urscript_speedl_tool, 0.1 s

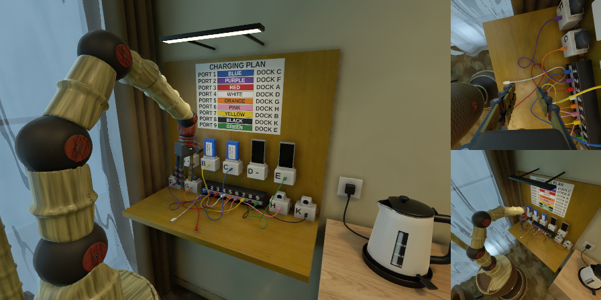R -179 381 915, -9 99 7, 59 -1 80, 49. Base. Camera 552, 0 26 97, 100 0 0

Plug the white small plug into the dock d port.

speedl(in_tool([0.001, -0.053, 0.060, 0.13, 0.04, -1.12]), a=5)
rq_move(161)
set_base([0.000, 0.000, 0.00])
